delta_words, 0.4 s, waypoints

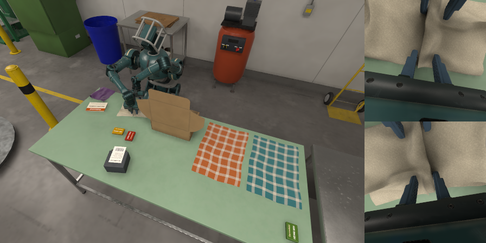R -360 1022 1026, 1 98 20, 100 1 -9, 31. L -351 1021 1117, -3 93 -38, -100 0 9, 31. Base. Camera 1857, 2 74 68, 100 -2 0

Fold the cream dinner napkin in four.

R left 1 down 5 tipaway 0 close 3 L right 1 down 4 tipaway 0 close 3 B500500500
